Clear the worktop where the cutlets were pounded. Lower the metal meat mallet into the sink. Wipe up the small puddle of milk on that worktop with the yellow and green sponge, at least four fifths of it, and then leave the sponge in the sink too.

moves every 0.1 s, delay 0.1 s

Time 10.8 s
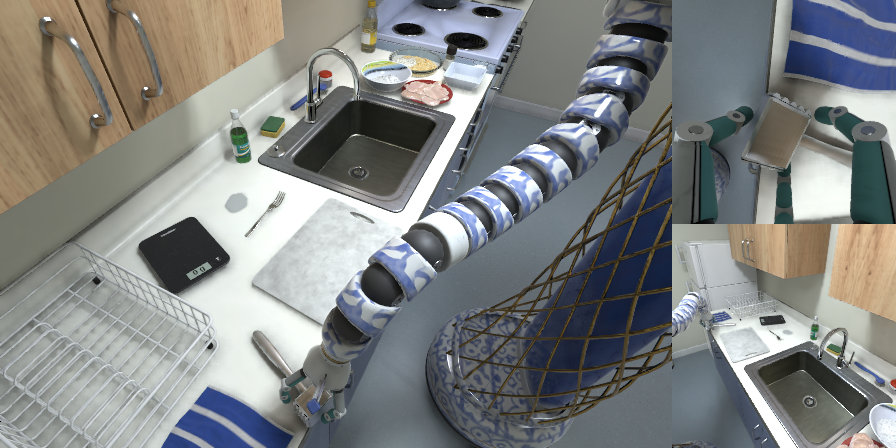C548 R493700310469593480434494575079t500453647i541524647m459524647e567630366

hold
hold
R500500499m500499499
hold
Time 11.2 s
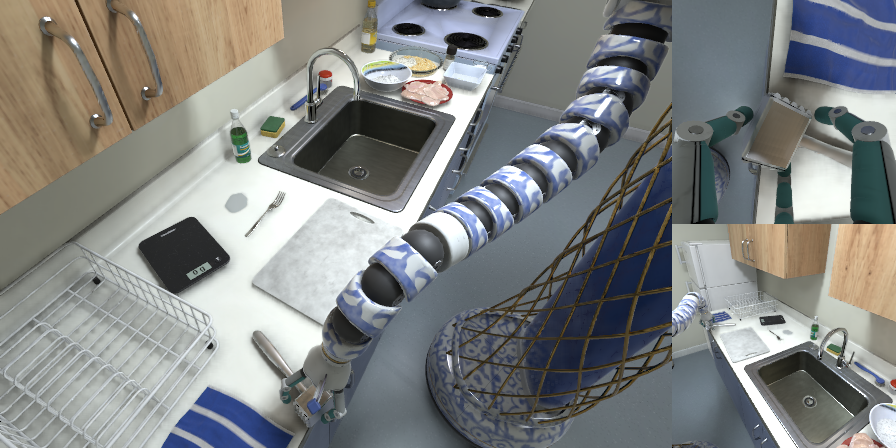C548 R493700310469593480434494575079t500453647i541524647m459524647e567630366

hold
hold
hold
Rt500506500i488493500m510494501
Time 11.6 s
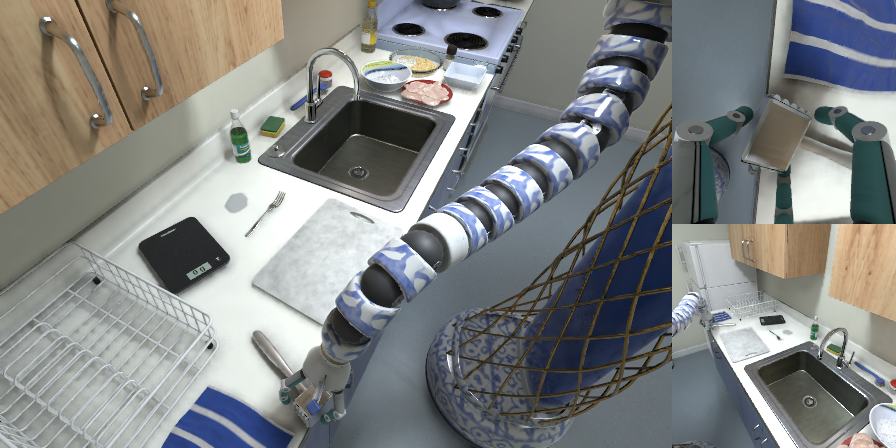C548 R493700310469593480434494575078t500453647i541524647m459523646e567630366

hold
Ri489493500m511494501
Rt500505499i494496499m507496500
Rt500506498i491493498m506497499
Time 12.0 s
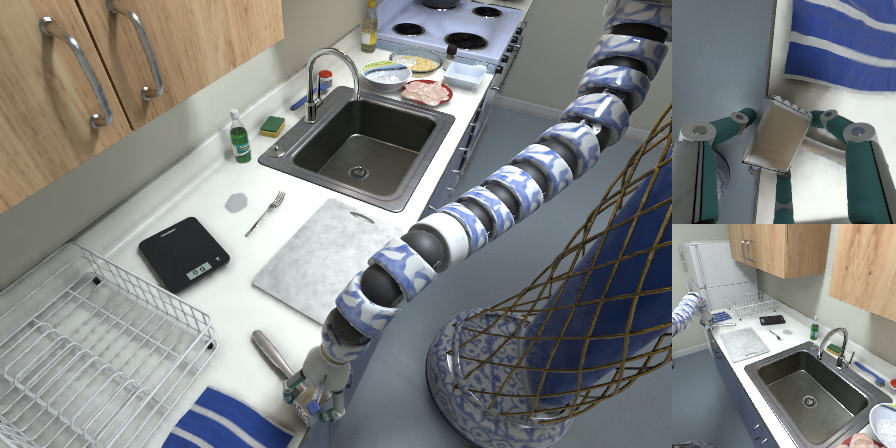C548 R493700310469593480434494575062t500456647i532519648m468518647e567630366

Rt500508498i488491497m509495498
Rt500509498i487489496m511494498
Rt500510498i487489495m513492497
Rt500512498i487488495m513492496
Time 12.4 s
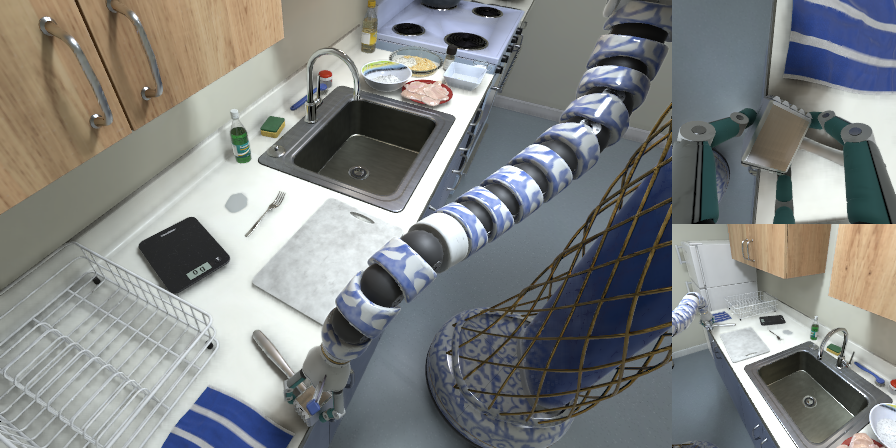C548 R493700310469593480434494575057t500457646i529518647m472517647e567630366

Rt500513498i487488495m512492495
hold
hold
hold
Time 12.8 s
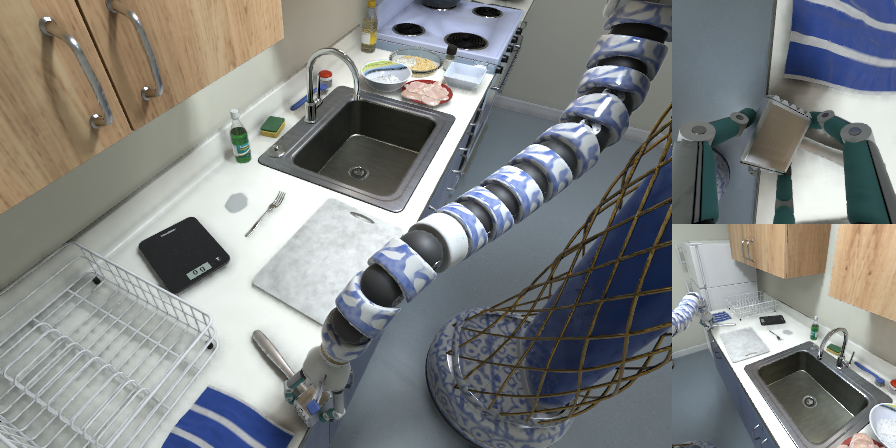C548 R493700310469593480434494575056t500457647i529517647m473516647e567630366

hold
R501498501
hold
hold
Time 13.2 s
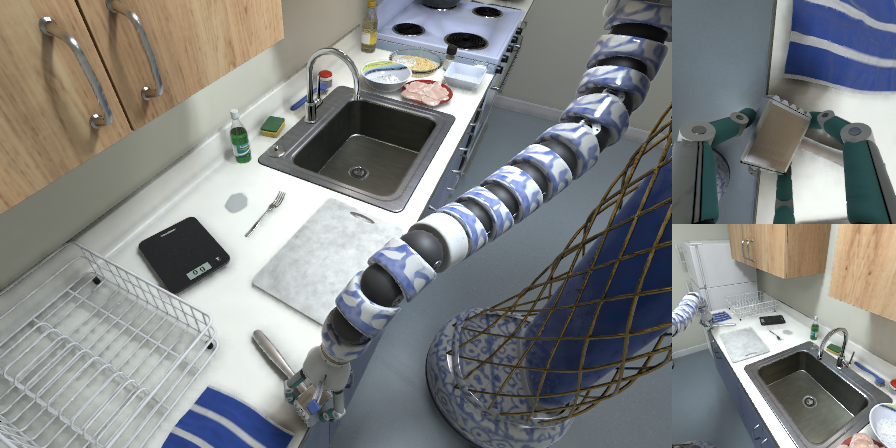C548 R493700310469593480434494575056t500457647i529517647m474516647e567630366

R501499500t500501500i495497500m500499500
R501500500
Rt500501500
R501499500t500501500i493495499
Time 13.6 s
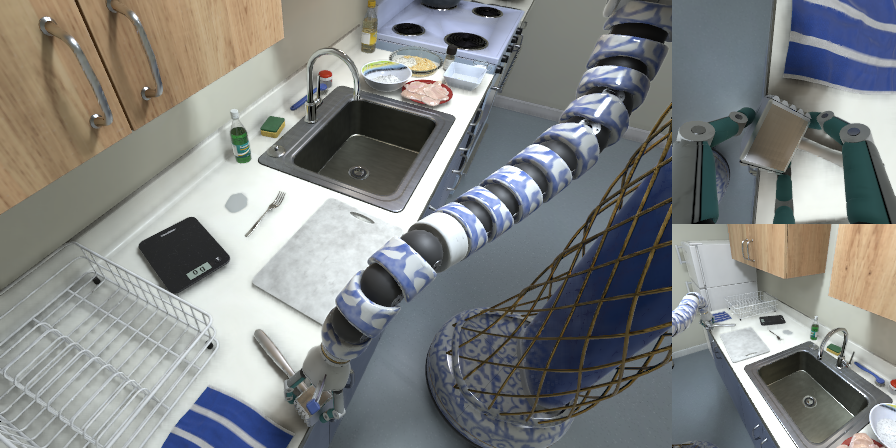C548 R493700310469593480434494575057t500455647i529518648m472516647e567630366

R501495500t500501500
R501490501i493495499
R501480502t500501500i493495499
R502471503t500507499i491493496m507496498
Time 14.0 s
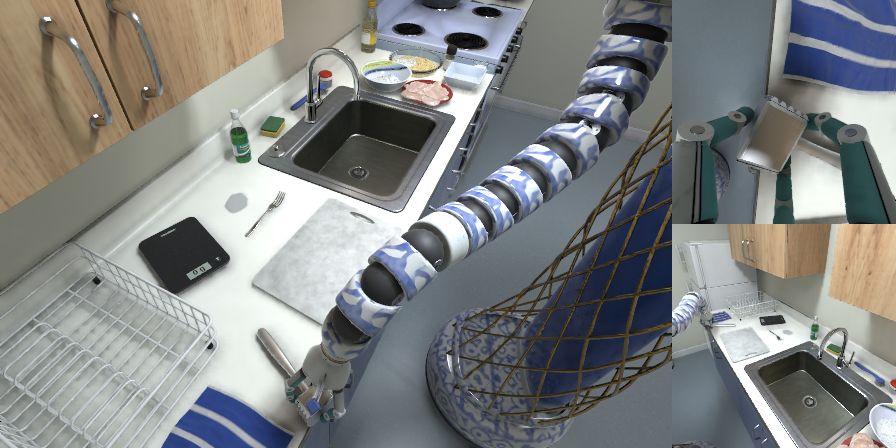C548 R493698310469593480434494575056t500454647i525517648m473515647e567630366

R503464506t500518496i481487490m519489492
R503463508t500528492i472481481m529484484
R502467508t500531491i471479480m528483483
R502475507i473479481m527483483
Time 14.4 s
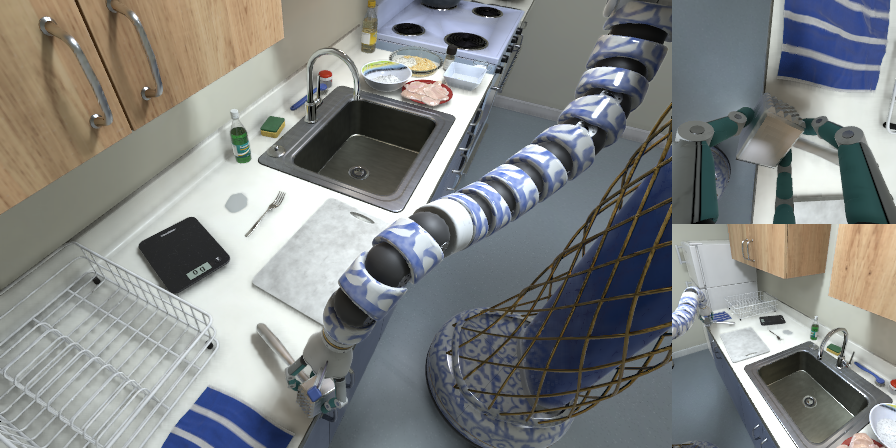C548 R493687311468593480434494575046t500455647i518516645m479514645e566628368

Rt500530491i475479484
Ri476479484
Rm525482484
hold
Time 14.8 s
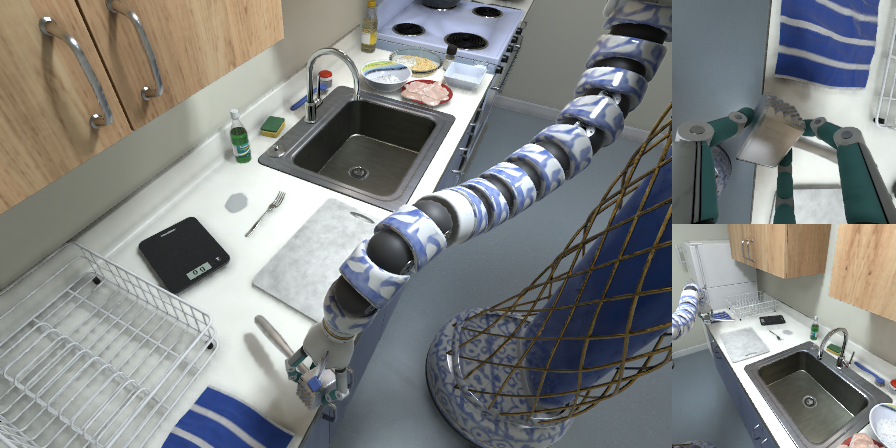C548 R494683313469593480434494575046t500455647i518515645m479514645e566627370

hold
R502498507500501501500
R503498515
R506498529500502500500i477478484m525481484
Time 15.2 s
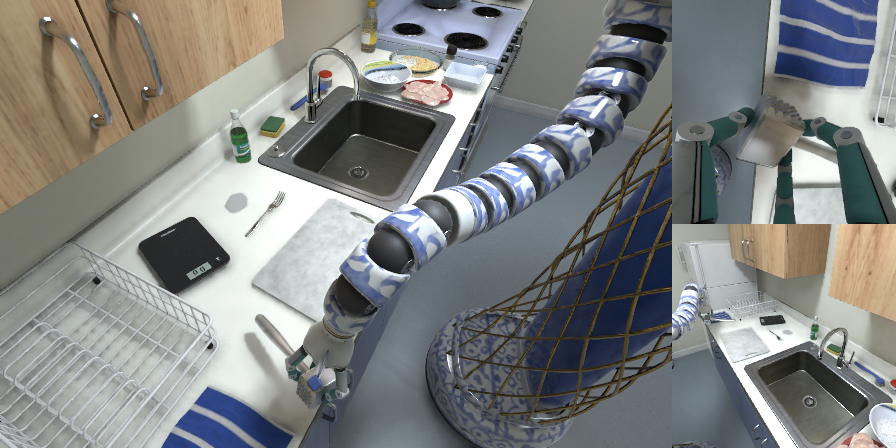C548 R494683314468593480435494576045t500455647i517515645m479513645e566627370

R508497543501503500500
R511497556501504499500
R513499565501506499500e500524561
R514499569501506499500e500521565
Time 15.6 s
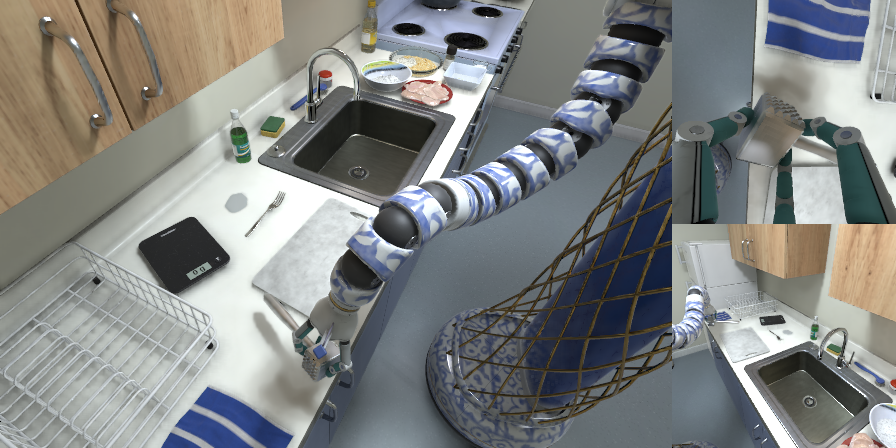C548 R496682328467593481438494578045t500455647i518515645m480513645e565634382

R515500570501506499500i478478484m524480483
R515499571502507499500e499513565
R515499572502507498500e497505570
R515499571502508498500e497497575
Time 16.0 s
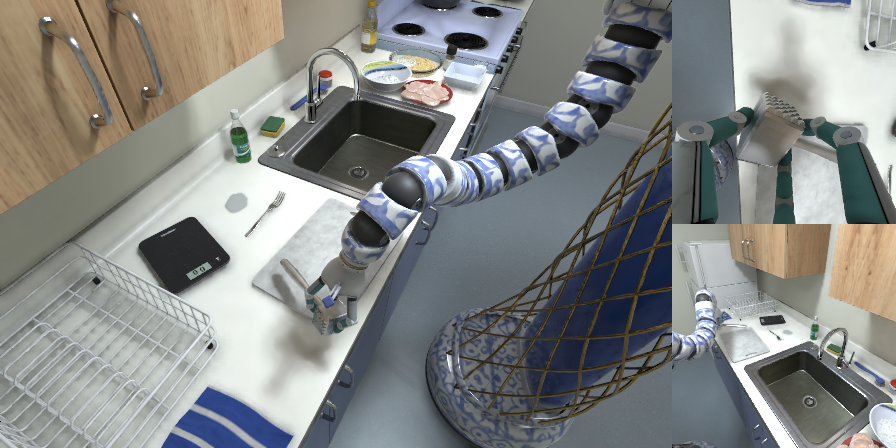C548 R500682351466593484444493582045t500455647i518514645m479513645e565641404

R515499572502508498500e496488579
R514499572502509498500e499482580
R515499571502508498500e502481576
R515499572502509497500i479477485m523480484e505486570
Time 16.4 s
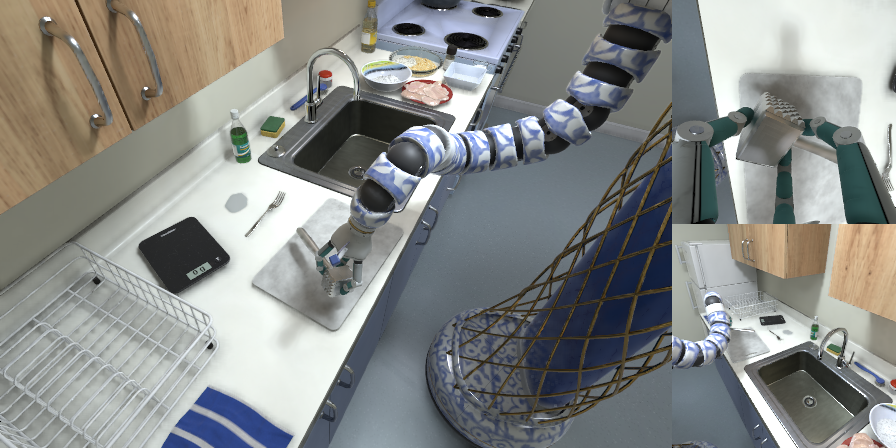C548 R504682375466593489452493587045t500455647i518514645m479513645e564638430

R515499572502509497500e507488566
R515499571502509498500e511490564
R515500572502509498500e513493562
R514498572502509498500e514495559
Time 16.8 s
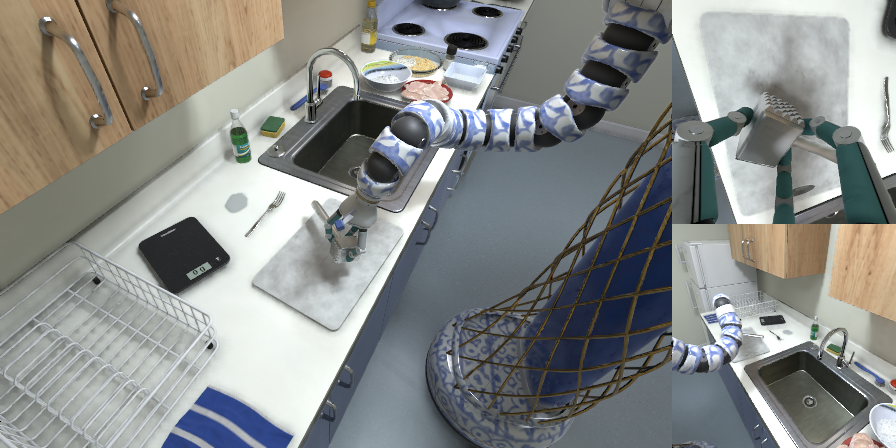C548 R508682399467594494460492591045t500454647i518514645m480512645e566634453

R514498571501510498500e516496557
R513498571501510498500e518495556
R513498570501510498500
R513498571502509498500
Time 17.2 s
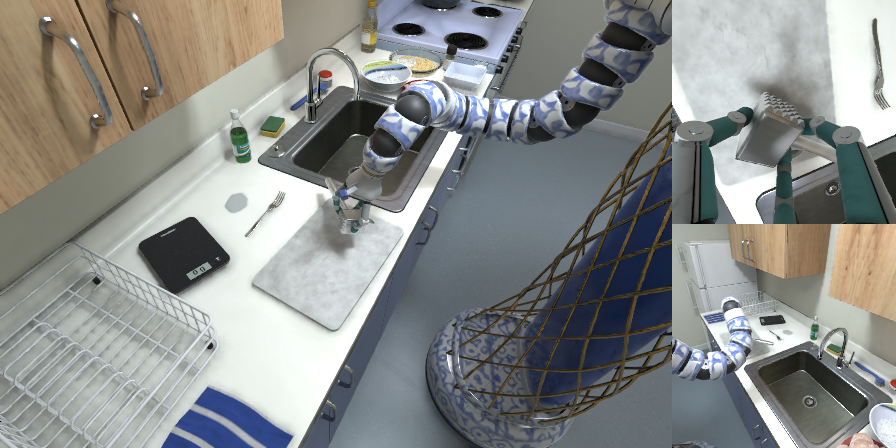C548 R513681423468595498470492595045t500454647i518514645m480512645e572633472

R514498571502509498500e524496551
R514498570502509499500i480478485m522480484e525494549
R514498570502509499500e526494547
R514498570502509498500e528493546
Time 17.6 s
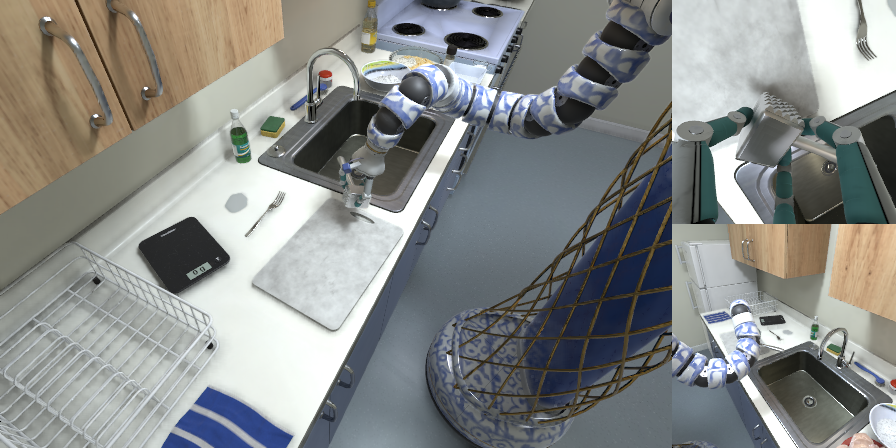C548 R517681447469595503480491598045t500454647i518514645m480512645e579631490

R514498570501509498500e528493545
R514498570501508498500e529492543
R514498570501508499500e529495540
R514497570502507499500i481478486m521479485e528499536
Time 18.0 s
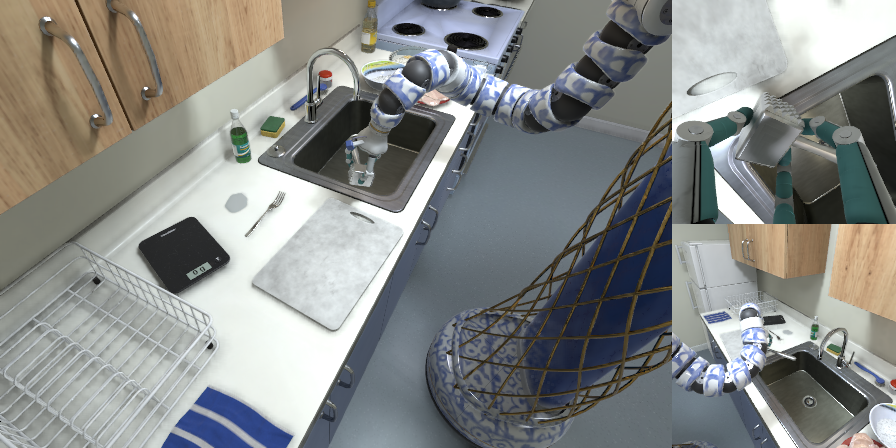C548 R521681471471596506489490599045t500454647i518514645m480512645e589629505

R514498570502507499500e528504533
R514499569502507499500
R514502568501507499500
R513510566501506499500e528510524
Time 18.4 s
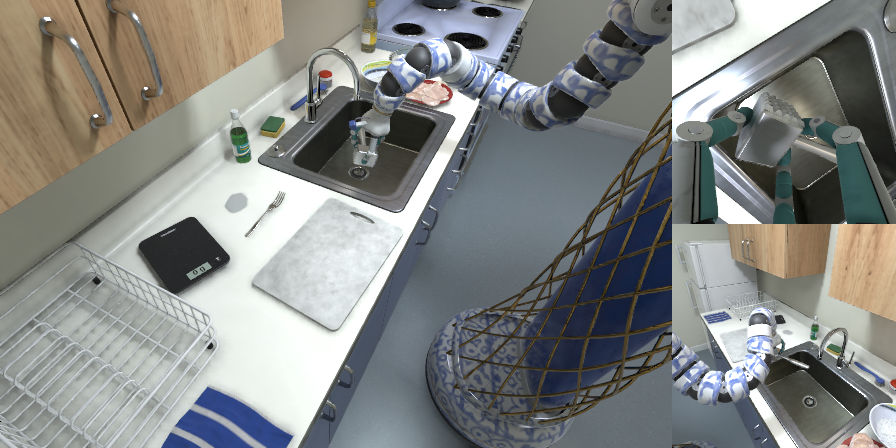C548 R525681494473596510497489599045t500454647i518513646m480512645e598630517

R513521562502505500500e527518518
R511535551502503500500e525530508
R509548539i482478487m520479485e522537500
R506558525501501500500
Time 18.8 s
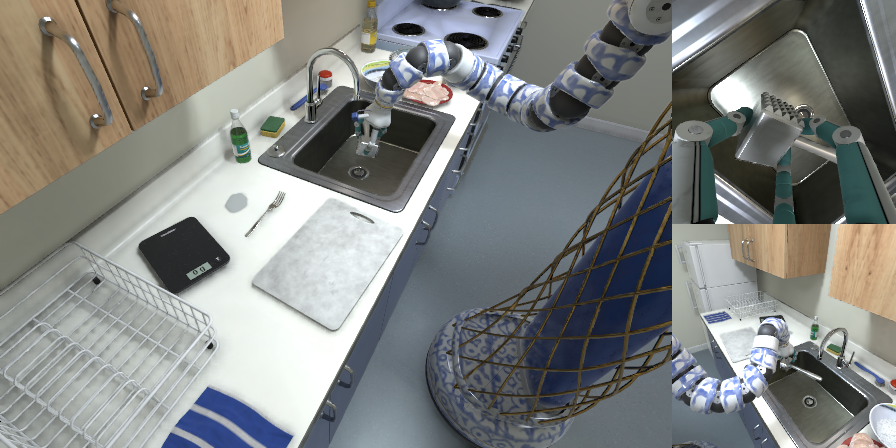C548 R529689514474596511502489599045t500454647i518513646m480512645e607635524

R503562513
R502561505e510542483
R501556501
R501544498
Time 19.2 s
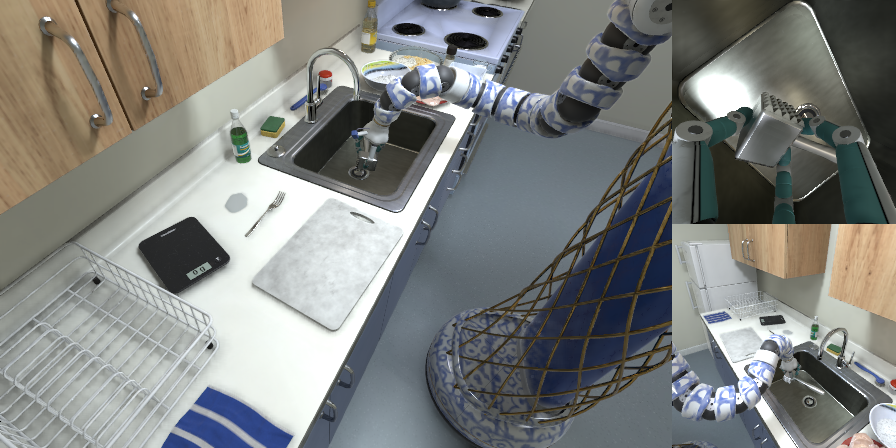C548 R529710520475596511503489599046t500453646i518513646m479511645e612648521

R502531497
R501516498
hold
Rt500532490i483477487m519479485
